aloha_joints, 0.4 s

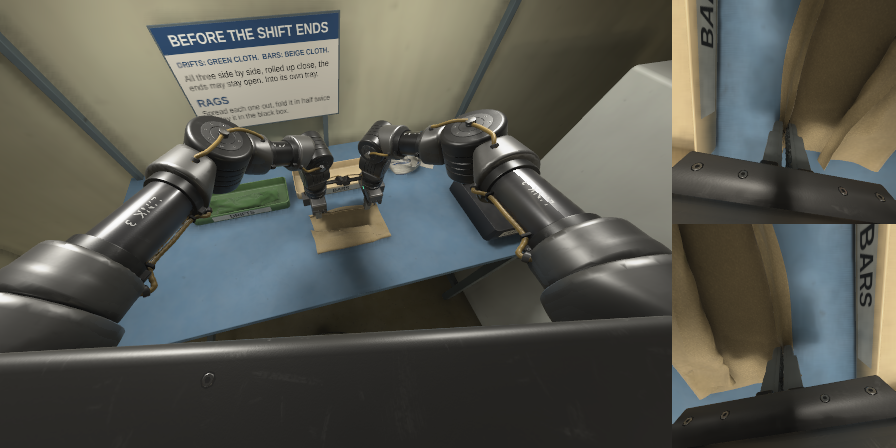R joints 81 6 -118 54 -61 8 42, 616 -142 13, 1 0 -100, 98 19 1, 2. L joints 82 -7 -124 53 -59 12 77, 586 37 13, 1 1 -100, -98 -19 -1, 6. Torso joints 838. Base. Head -3 57. Camera 118 -3 671, 54 -3 -84, -5 -100 0
[1.438, -0.128, -2.162, 0.919, -1.025, 0.213, 1.339, 0.06, 1.419, 0.098, -2.053, 0.947, -1.066, 0.142, 0.737, 0.02, 0.838, 0.000, 0.000, 0.000, -0.051, 1.001]

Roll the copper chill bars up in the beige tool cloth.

[1.434, -0.122, -2.158, 0.930, -1.020, 0.205, 1.343, 0.05, 1.417, 0.106, -2.051, 0.961, -1.065, 0.133, 0.742, 0.00, 0.838, 0.000, 0.000, 0.000, -0.052, 1.001]
